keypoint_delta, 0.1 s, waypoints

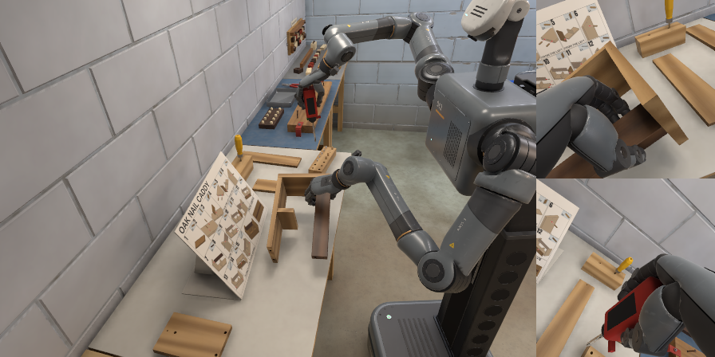R 108 521 1204, 0 100 1, -93 0 36, 33, tips 1 23 121, 26 69 124, 6 76 126, -15 75 121. L 126 754 967, 7 93 35, 97 1 -24, 41, tips 20 -19 123, 26 -77 125, 6 -76 124, -15 -75 120. Base. Camera 892, -5 57 82, 100 8 0

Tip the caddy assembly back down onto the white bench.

R500498499487501505514501494t517548478i498481493m500477493r501492498 L493525471475511468503510462t503449476i497533489m500516495r501506500 B500500499
